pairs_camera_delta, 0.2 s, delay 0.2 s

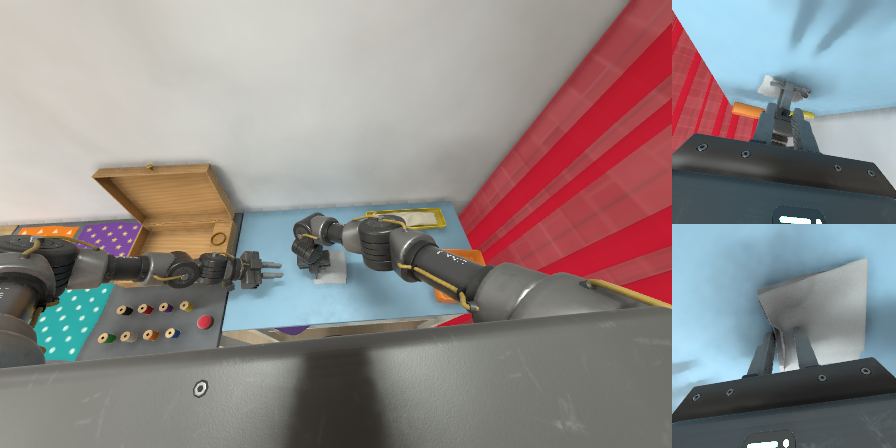R -68 169 871, 9 45 89, 99 -11 -5, 27. L -198 160 770, 75 16 64, -27 -81 52, 24. Base. Head -5 57. Camera 838, 0 -54 -84

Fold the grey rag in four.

R: position x=+8 y=+0 z=+3 rotation rx=+0.3 ry=+2.4 rz=-1.7 grip=-12 | L: position x=+0 y=+0 z=+0 | base forward=+0 left=+0 turn_left=+0.0 | head pan=+0.1 tilt=+0.0
